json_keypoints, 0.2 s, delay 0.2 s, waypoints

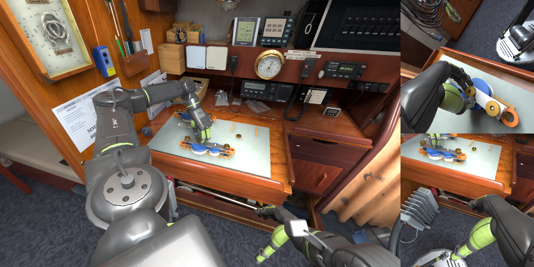R 282 141 63, -42 30 -86, 73 67 -12, 96, tips 15 -12 123, 21 106 124, 4 106 125, -13 107 122, -28 104 102. L 334 536 71, 0 0 -100, -17 99 0, 21, tips 15 -29 124, 24 -65 125, 6 -64 126, -10 -42 56, -22 -42 51. Base. Head 59 38. Camera 65 78 527, 40 67 -62, 86 -51 0
{"right": {"points": [332.5, 105.1, 166.1, 239.8, 102.2, 70.3, 324.6, 180.1, 56.2], "thumb": [15.0, -12.0, 123.1], "index": [21.1, 105.7, 124.2], "middle": [4.0, 106.3, 125.3], "ring": [-12.5, 106.7, 121.6], "little": [-28.1, 104.4, 102.2]}, "left": {"points": [334.0, 536.4, 191.1, 330.9, 556.3, 71.1, 337.8, 516.4, 71.1], "thumb": [14.5, -28.8, 124.2], "index": [23.8, -64.7, 125.2], "middle": [6.0, -63.9, 125.9], "ring": [-9.9, -42.2, 55.9], "little": [-21.8, -42.1, 51.0]}, "base": [0.0, 0.0, 0.000], "head": [1.037, 0.672]}

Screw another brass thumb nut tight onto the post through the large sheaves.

{"right": {"points": [331.4, 104.5, 166.4, 238.7, 102.6, 70.6, 324.2, 179.6, 56.5]}, "left": {"points": [333.2, 536.3, 192.1, 311.8, 548.3, 72.1, 354.1, 524.4, 72.0], "thumb": [14.5, -24.5, 124.1], "index": [22.9, -68.3, 125.0], "middle": [6.0, -69.8, 125.7], "ring": [-9.9, -41.1, 57.9], "little": [-21.3, -41.6, 51.4]}, "base": [0.1, -0.1, 0.000]}
